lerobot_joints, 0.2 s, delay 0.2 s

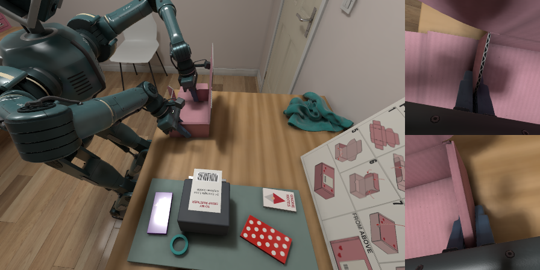R joints 110 33 -118 121 -121 65 -83, 478 -102 22, 57 4 -82, 4 -100 -2, 10. L joints 115 28 -122 104 -84 62 -108, 483 111 21, 22 0 -98, 1 -100 0, 3. Torso joints 309. Base. Camera 589 -575 539, -8 67 -74, 100 10 -2
{"right_j1.pos": 110.0, "right_j2.pos": 32.6, "right_j3.pos": -118.5, "right_j4.pos": 120.7, "right_j5.pos": -121.4, "right_j6.pos": 64.9, "right_j7.pos": -83.5, "right_grip.pos": 9, "left_j1.pos": 115.1, "left_j2.pos": 27.6, "left_j3.pos": -122.2, "left_j4.pos": 103.7, "left_j5.pos": -84.4, "left_j6.pos": 62.0, "left_j7.pos": -108.0, "left_grip.pos": 3, "t1.pos": 309.4, "forward.pos": 0.0, "left.pos": 0.0, "turn_left.pos": 0.0}

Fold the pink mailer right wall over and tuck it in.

{"right_j1.pos": 110.1, "right_j2.pos": 32.6, "right_j3.pos": -118.3, "right_j4.pos": 120.5, "right_j5.pos": -120.6, "right_j6.pos": 64.8, "right_j7.pos": -83.9, "right_grip.pos": 8, "left_j1.pos": 115.4, "left_j2.pos": 27.7, "left_j3.pos": -122.1, "left_j4.pos": 103.9, "left_j5.pos": -84.4, "left_j6.pos": 62.1, "left_j7.pos": -108.0, "left_grip.pos": 4, "t1.pos": 307.2, "forward.pos": 0.0, "left.pos": 0.2, "turn_left.pos": 0.0}
